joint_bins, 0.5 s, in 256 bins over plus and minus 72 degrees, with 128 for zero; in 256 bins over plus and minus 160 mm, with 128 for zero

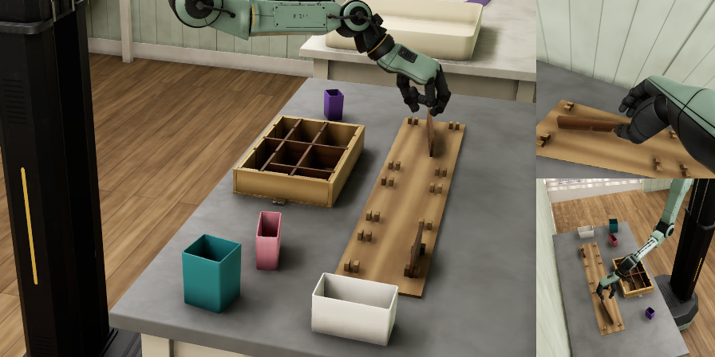R joints -26 13 74 -25 -44 57, 670 248 107, 21 25 -95, 95 -26 14, 27, tips 19 33 149, 31 79 150, 8 79 150, -14 48 80. Torso joints 835. Base. Camera 681 -1555 748, -18 89 -42, 98 21 2

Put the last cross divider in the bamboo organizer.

137 142 107 180 134 66 59 128 128 128 128 128 128 128 128 128 128 128 128 128 128 128 128
